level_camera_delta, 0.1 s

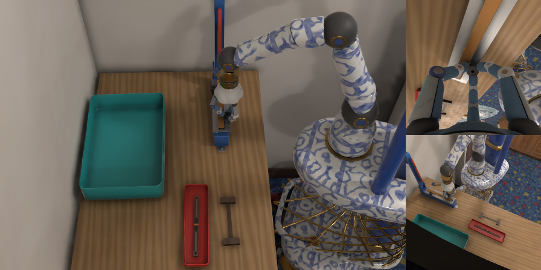R 58 1360 1101, -1 100 -1, 100 1 -6, 18, tips 0 -18 146, 14 8 146, -15 8 146. Camera 1448, -1 80 60, 100 2 0

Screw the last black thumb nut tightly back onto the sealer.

R499499499500498500486t500502499i497498499m503498499
